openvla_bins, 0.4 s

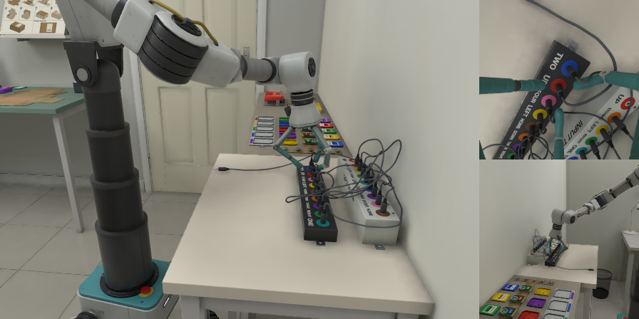R 204 39 952, 19 92 35, 98 -15 -16, 48, tips 0 -29 168, 26 15 167, -28 16 167. Base. Camera 426, 0 -93 -38

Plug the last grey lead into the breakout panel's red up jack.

127 114 122 128 128 128 74 128 128 128 128 128 128 129 127 128 128 128 128
